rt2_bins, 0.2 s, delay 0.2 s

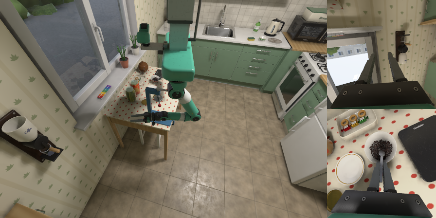R 174 -574 70, 56 -22 -80, -61 -76 -22, 8. L 318 228 285, 99 8 -10, -8 100 0, 38. Base. Camera 35 907 1174, 4 -66 -75, -100 -6 0

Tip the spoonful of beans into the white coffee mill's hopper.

0 128 129 125 114 120 131 255 128 128 128 128 128 128 135 128 128 128
